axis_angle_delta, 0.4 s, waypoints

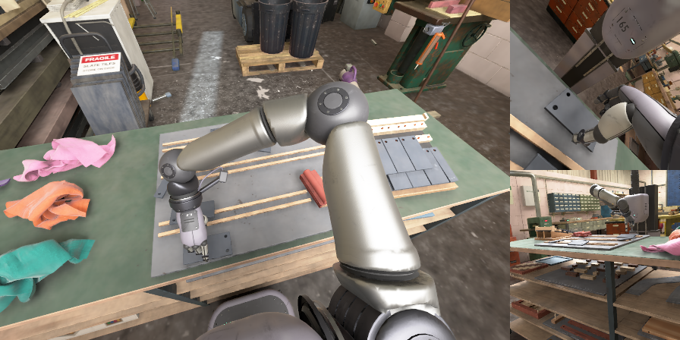R 295 62 875, 0 1 -100, -100 4 0, 43, tips 13 1 105, 12 78 106, 5 36 63, -8 34 56. Base. Head -14 53. Camera 123 -19 1353, 59 -15 -80, -25 -97 0

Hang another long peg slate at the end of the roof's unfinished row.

position: -0.1 0.2 -0.4; rotation: -0.87 -0.49 0.00 0.7; gripper: 4.4; thumb: 0.0 -0.1 0.0; index: 0.0 0.1 0.0; middle: 0.0 0.0 0.0; ring: 0.0 0.0 0.0
